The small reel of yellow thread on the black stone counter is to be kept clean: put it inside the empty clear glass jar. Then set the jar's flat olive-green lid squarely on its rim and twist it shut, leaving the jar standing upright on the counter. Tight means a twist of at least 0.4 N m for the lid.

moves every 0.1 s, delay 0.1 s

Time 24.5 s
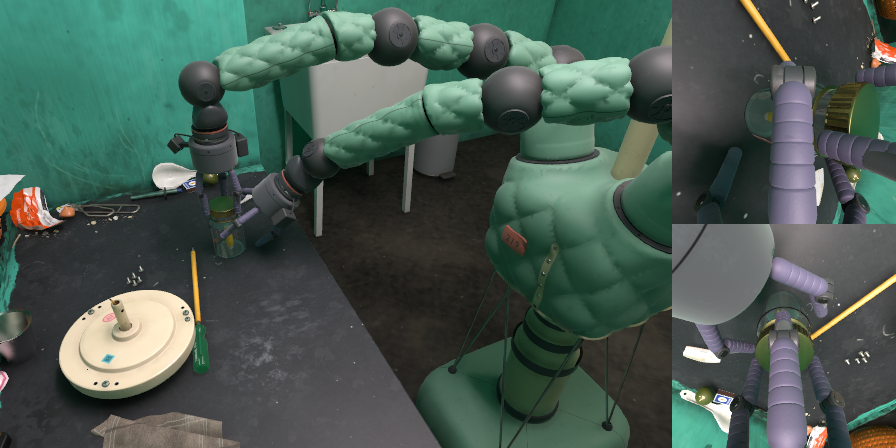C537 R444633443500600500509500400056e526559473 L449649443426567496433426497102e568568420

R502504500500512500500 L502500499500500500460
R502501500500526500500
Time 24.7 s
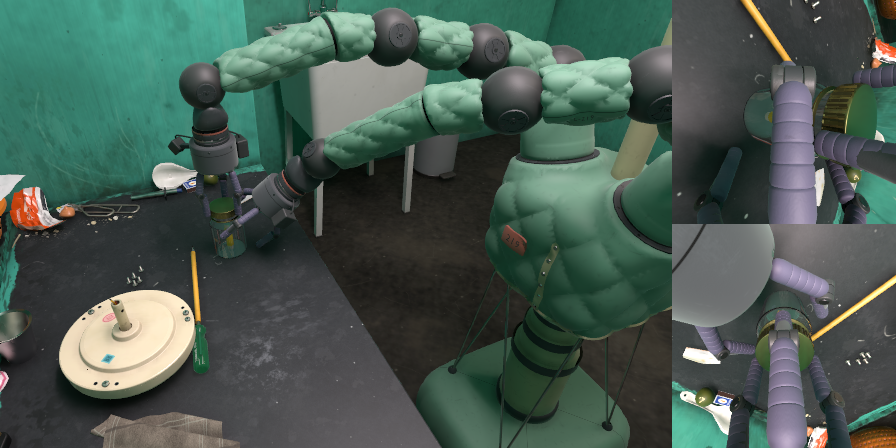C537 R444633443500600500508500400056e526560473 L449649443426567496433426497102e568568420

R502501500500544500500
R503501500500557500500 L502498500500500500460
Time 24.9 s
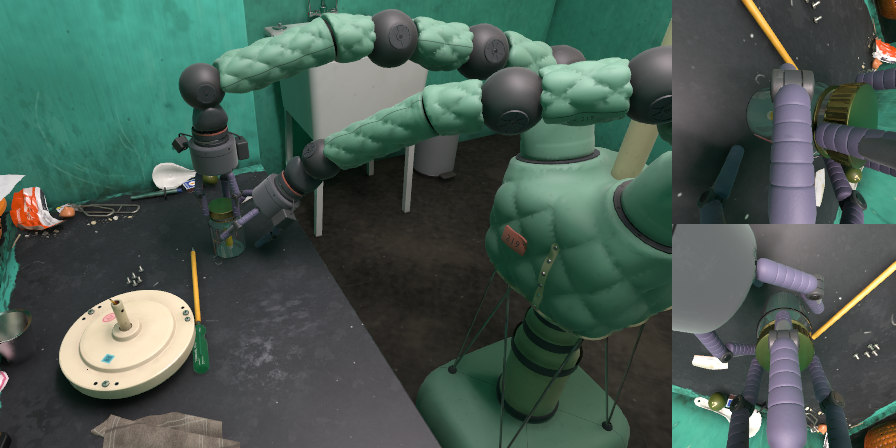C537 R444633443500600500492500400056e526560473 L449649443426567496433426497091e568568420

R503501499500566500500 L502498500500500500460
R503501500500569499500 L502498499500500500460
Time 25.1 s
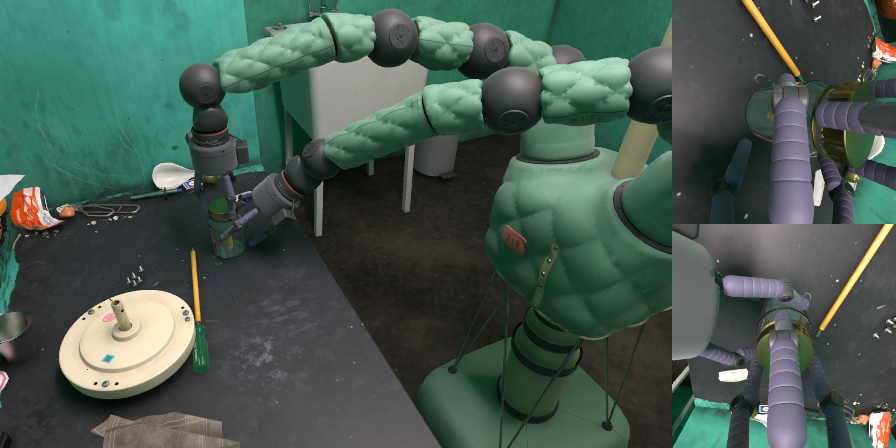C537 R444633443500600500459500409056e526560473 L449649443426567496433426497079e568568420

R503501500500571499500 L502499499500500500460
R503501500500571499500 L502499499500500500460
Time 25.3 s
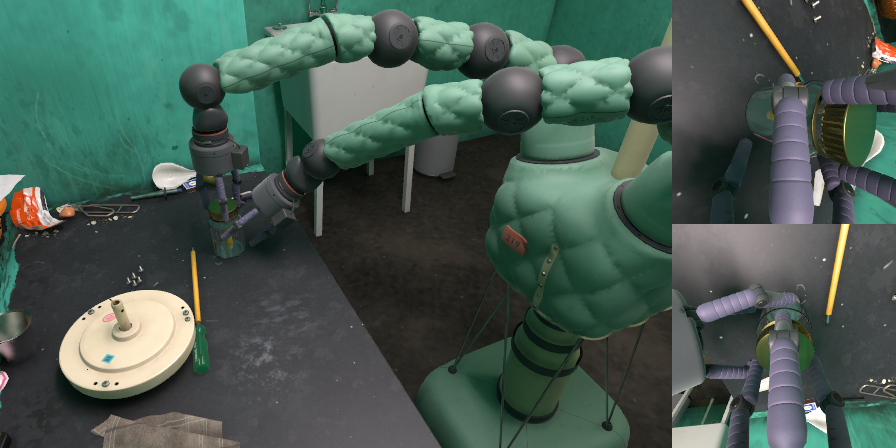C537 R444634443500600500426500433056e526560473 L449649443426567496433426497079e568568420

R503501500500571500500
R503501500501570500500
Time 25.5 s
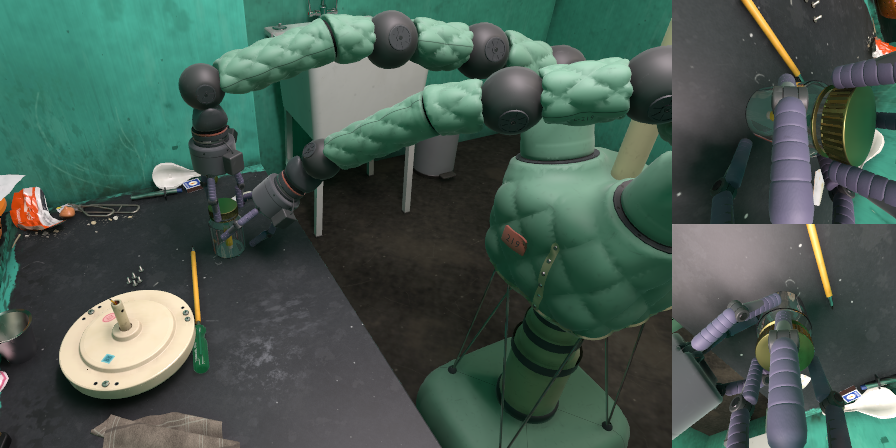C537 R444634443500600500405500468056e526561473 L449649443426567496433426496079e568568420

R504501500501570499500
R503501500500570499500
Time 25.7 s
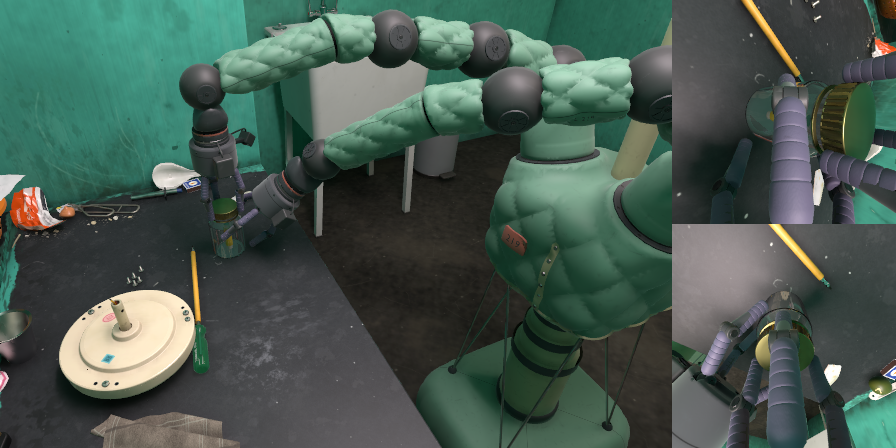C537 R444634443500600500402500518056e526561472 L449649443426567497433426496079e568568420

R504501500500571499500
R504501500500571499500
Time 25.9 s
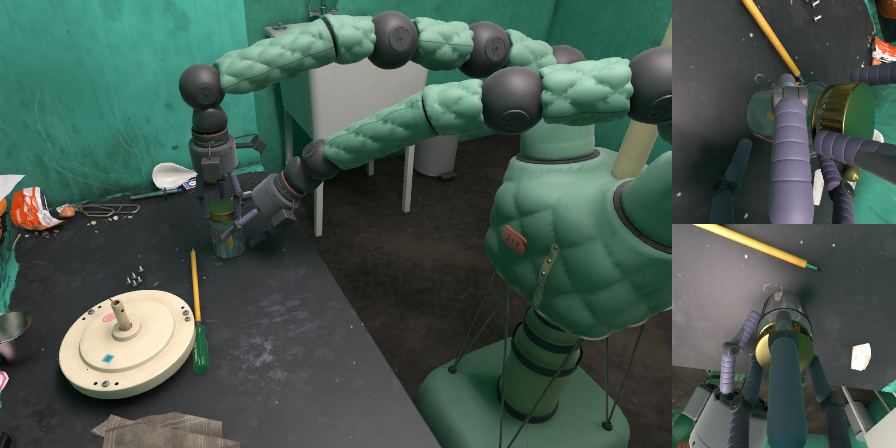C537 R444634443500600500412500547056e526561472 L449649443426567497433426496079e568568420

R504501500501571499500
R504501500501571499500
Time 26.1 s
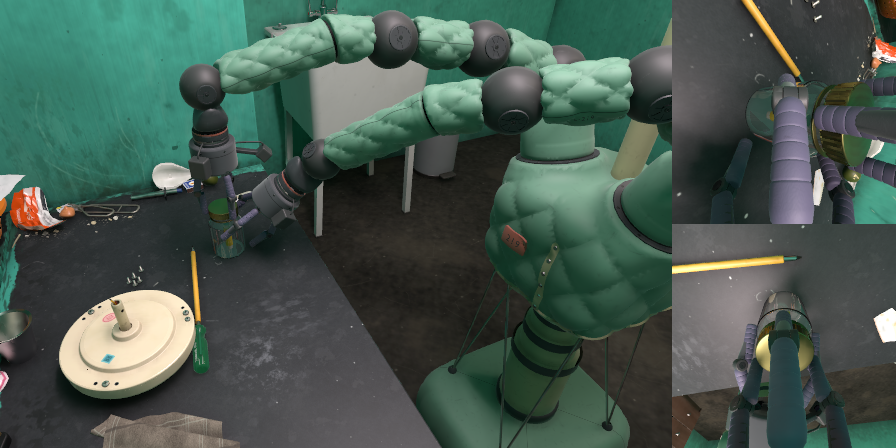C537 R444634443499600500438500578056e526561473 L449649443426567497433426496079e568568420

R504500500501571499500
R504500500500570499500
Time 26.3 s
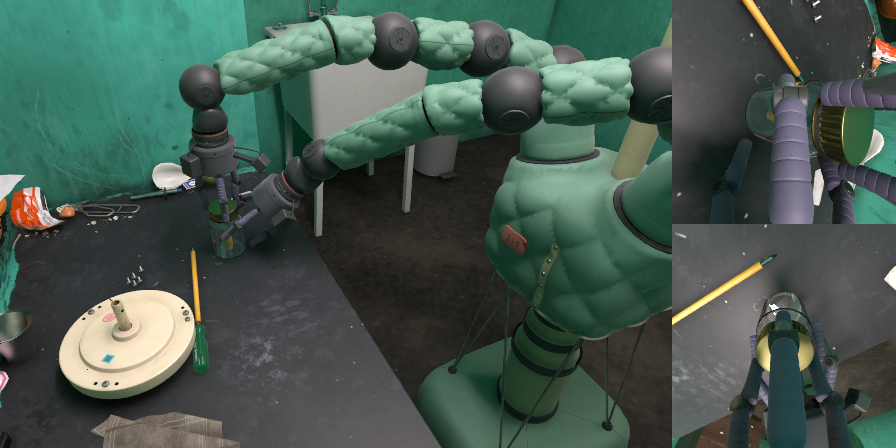C537 R443634443500600500474500597056e526561472 L449649443426567497433426496079e568568420

R504500500500570499500
R504500500500570499500e497506498
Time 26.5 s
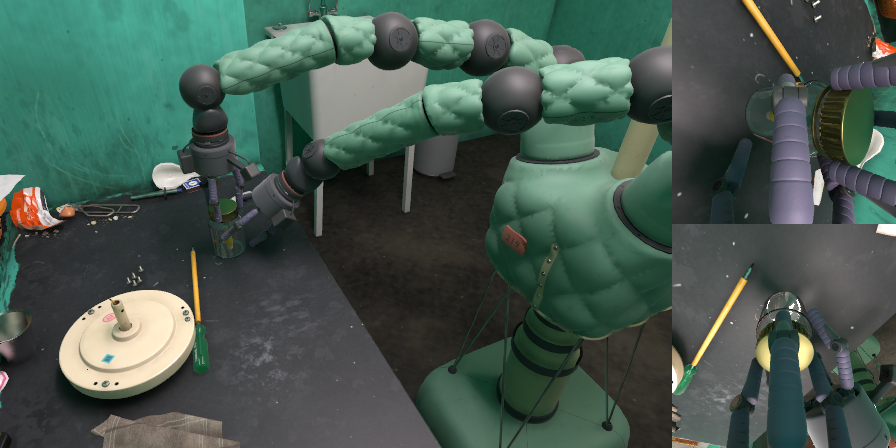C537 R444634443500600500515500599056e526561472 L449649443426567497433426496079e568568420

R504500500500571499500
R504500500500571499500
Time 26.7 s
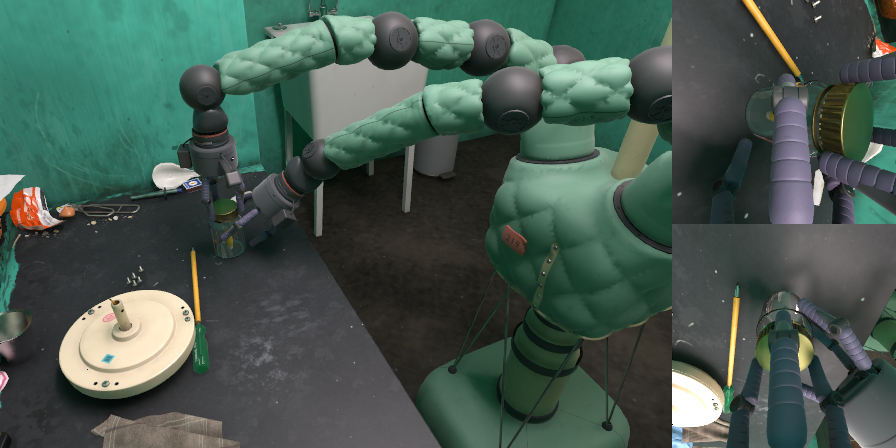C537 R444634443499600500553500585056e526561472 L449649443426567497433426496079e568568420

R504500500500570499500
R504500500500568499500
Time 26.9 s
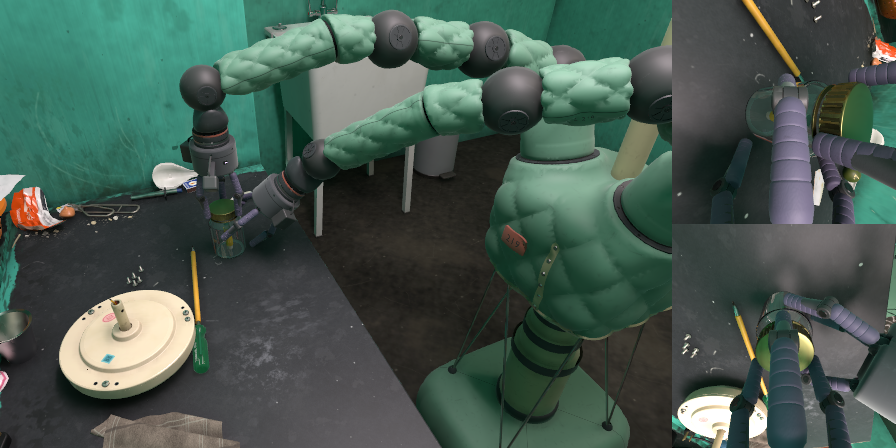C537 R444634443499600500583500556056e526560473 L449649443426567497433426496079e568568420

R503500500500560499500
R503500500500548499500
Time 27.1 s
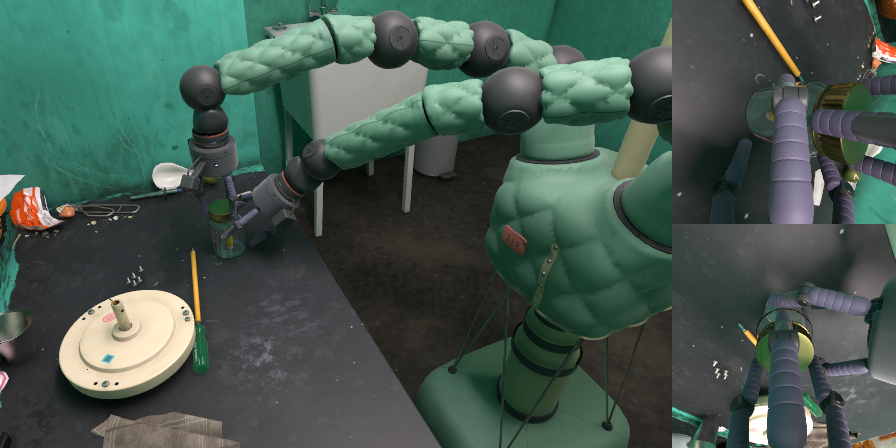C537 R444634443499600500598500520056e526561473 L449649443426567497433426497079e568568420

R503500499500531499500
hold
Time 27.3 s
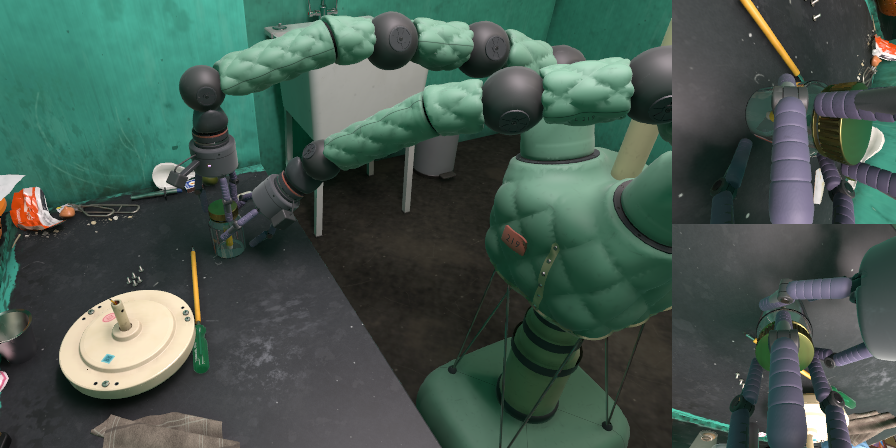C537 R444634443500600501600500495056e526561472 L449649443426567498433426498079e568568419

hold
R504500500499504500500
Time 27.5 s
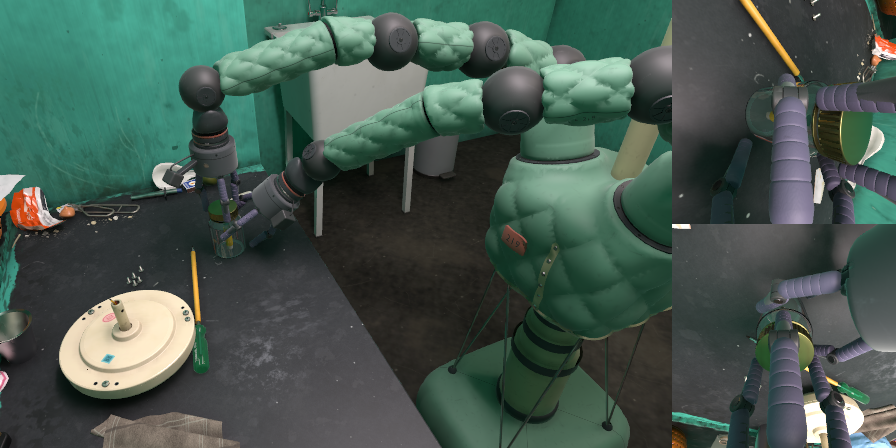C537 R444634443500600501599500488056e526561472 L449649443426567498433426498079e568568419

hold
hold
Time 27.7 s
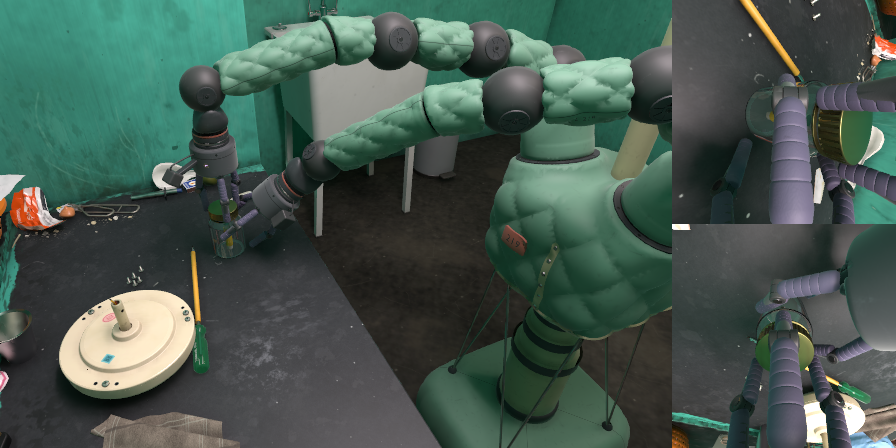C537 R444634443499600501599501487056e526561472 L449649443426567498433426498079e568568419

hold
R503500499
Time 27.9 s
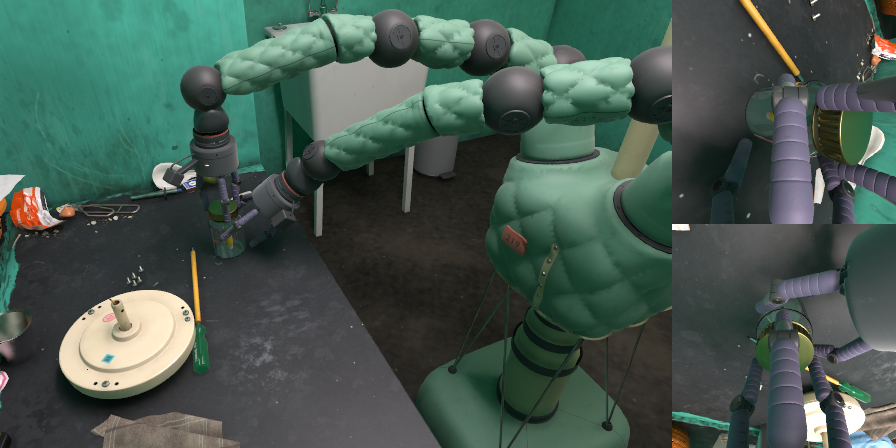C537 R444634443499600500599501487056e526560473 L449649443426567498433426498079e568568419

hold
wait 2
R503499499500501500512 L502497499500499500517
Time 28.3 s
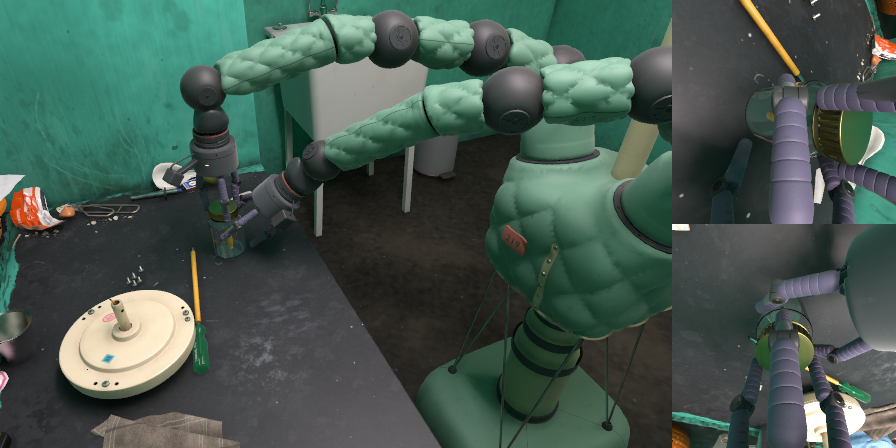C537 R444634443499600501599501487056e526560473 L449649443426567498433426498079e568568419

R503498499500500500500 L502497499500500500500
L502496499
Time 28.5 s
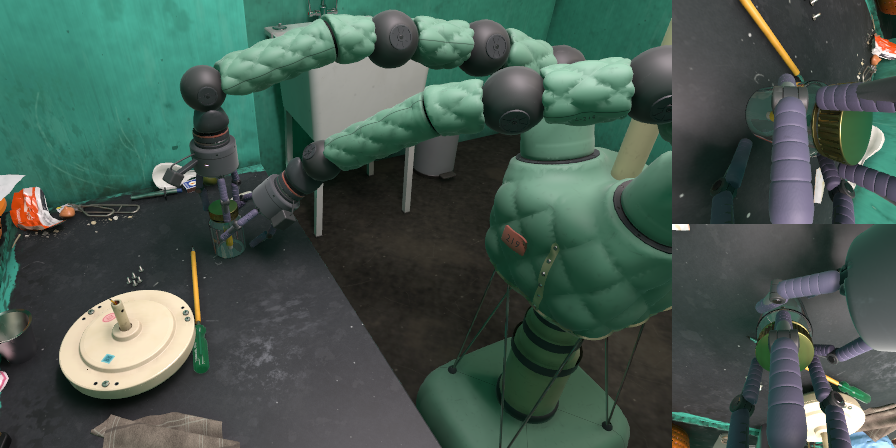C537 R444634443499600501599501487056e526560473 L449649443426567498433426498079e568568419

hold
R503498500500500500500
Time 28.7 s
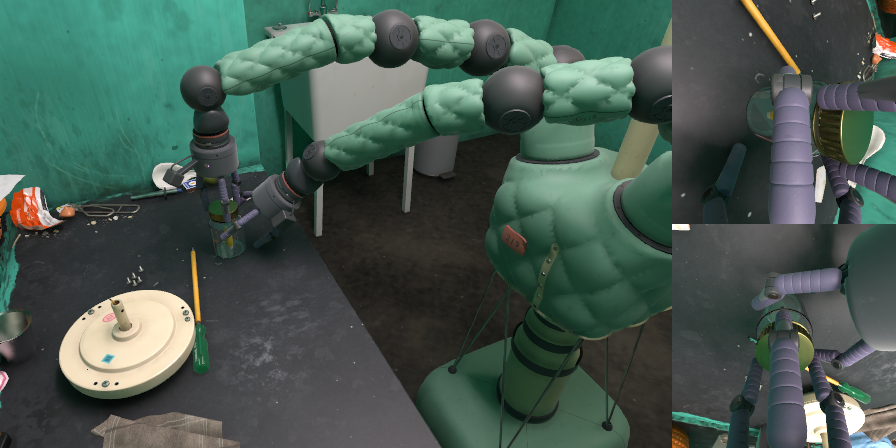C537 R444634443499600501599501487056e526560472 L449649443426567498433426498096e568568419

hold
R503498500
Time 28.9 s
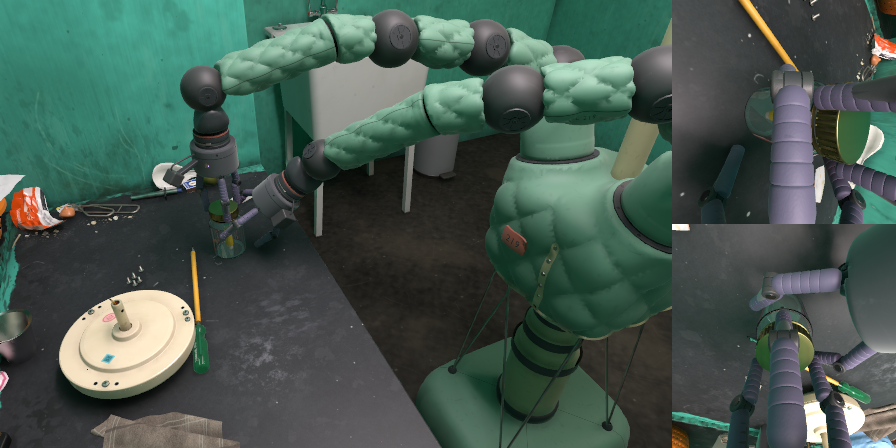C537 R444634443499600501599501487057e526560473 L449649443426567498433426498096e568567419

R502495500 L503497500
R502487500 L511491500
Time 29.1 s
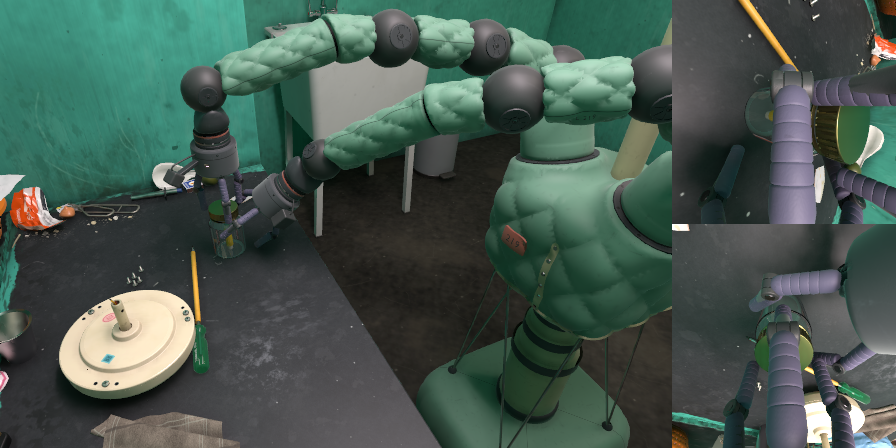C537 R444634443499600501599501487068e527560473 L449649443426567498433426498096e568567419

R503475500 L521483500
R505460500 L535475500
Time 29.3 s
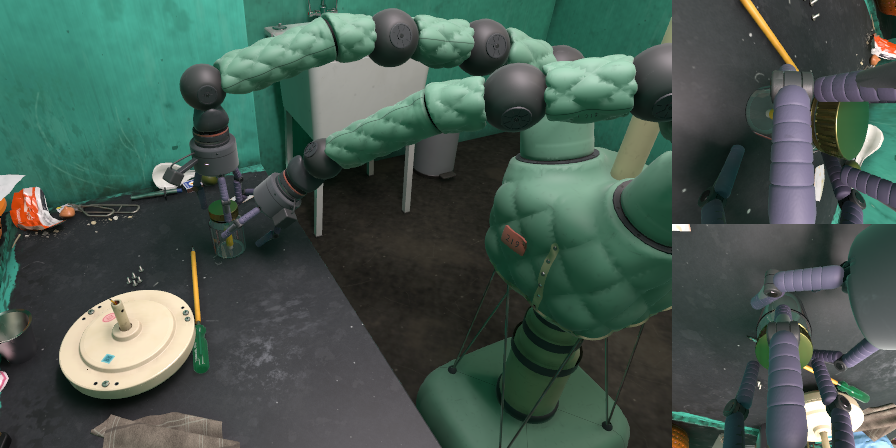C537 R444633443500600501599501487068e527560473 L450648443426567498433426498096e569567419

R509449501 L545472501
R515449503 L551476501
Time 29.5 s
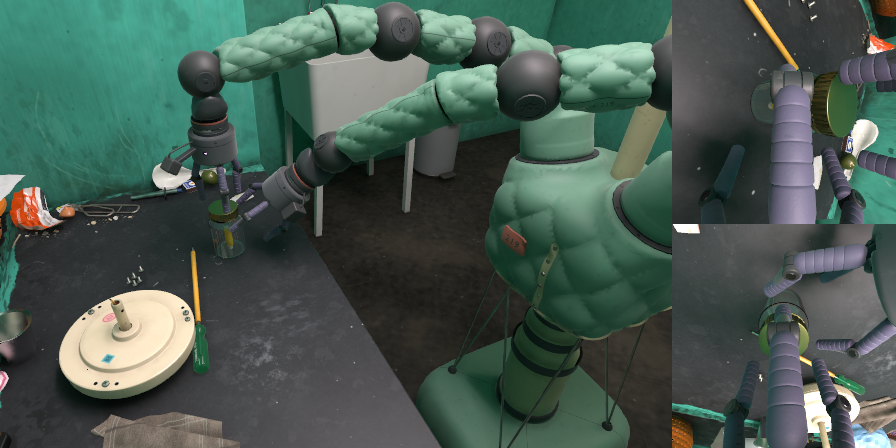C537 R445624443499600501599501487068e528555473 L458642443426567498433426498096e575558417

R520454505 L550482501
R520465506 L542489500e528485495
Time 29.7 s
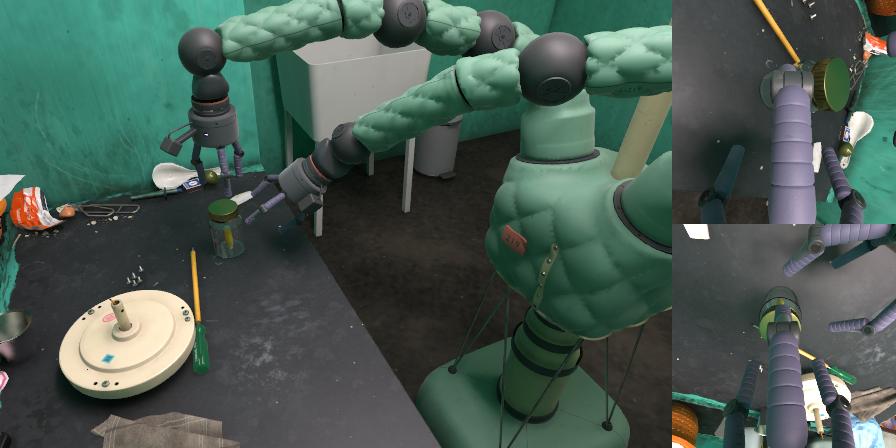C537 R447617443499600501599501487068e529551474 L464639444425567498433425498096e578555416

R516474504 L532493501
R511485502 L519496501
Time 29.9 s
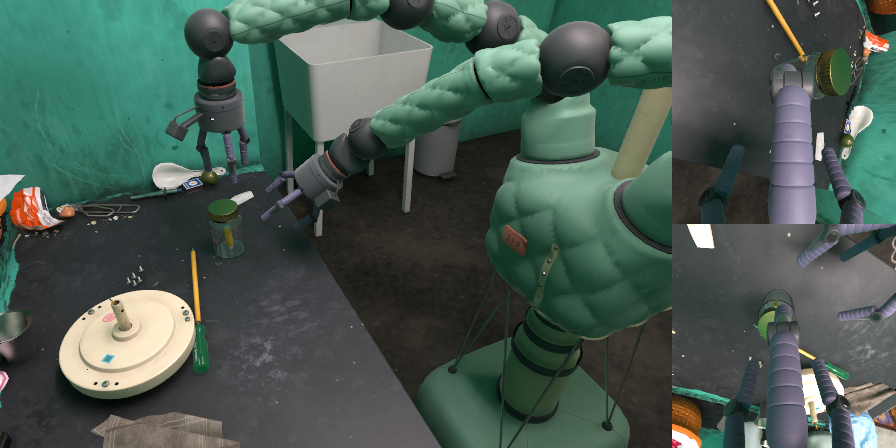C537 R450611445499600501599501487068e532544476 L471638444426567498433425498096e584551415

hold
hold
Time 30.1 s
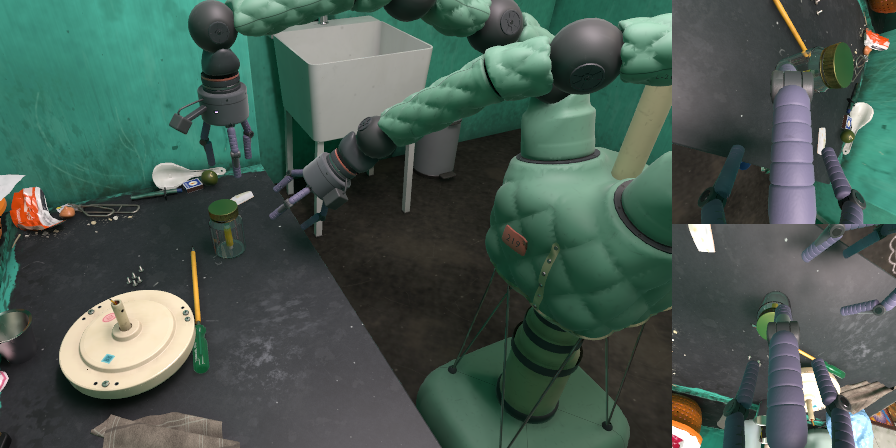C537 R451609445499600501599501487068e533541477 L474637444426567498433426498096e588550415

L502499499
hold
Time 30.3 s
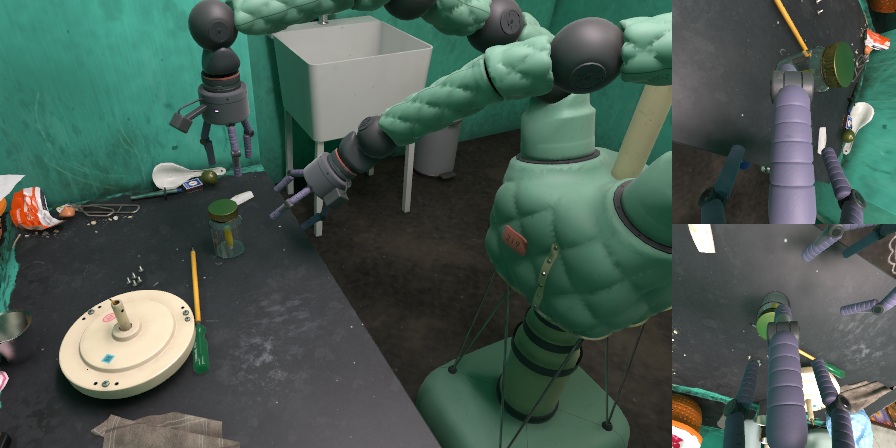C537 R451609445499600501599501487068e533540477 L474638444426567498433426498096e588550415

hold
hold
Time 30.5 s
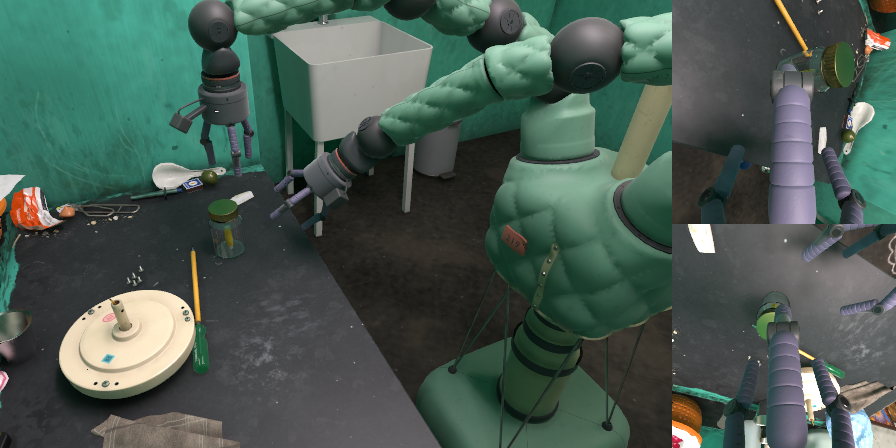C537 R451609445499600501599501487068e533540477 L474638444426567498433426498096e588550415

hold
hold
